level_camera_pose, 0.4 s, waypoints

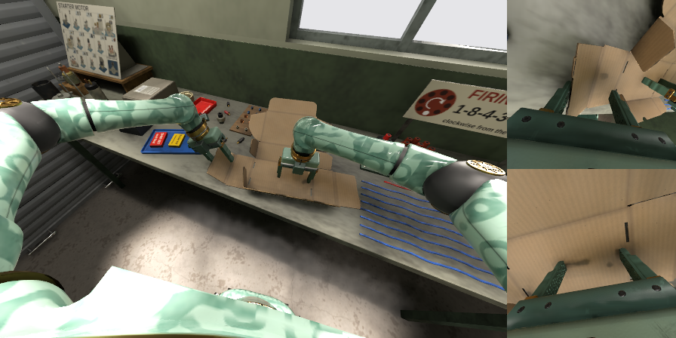R 146 495 359, 1 100 4, 97 0 -23, 96. L -113 458 408, 43 90 -9, 88 -44 -19, 66. Base. Camera 510, 0 78 62, 100 0 0
R537624340501600504597500477096 L472615352543590491588456481066 B500500500

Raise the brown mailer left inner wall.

R537627339502600504597499477096 L479608351543590491588456481066
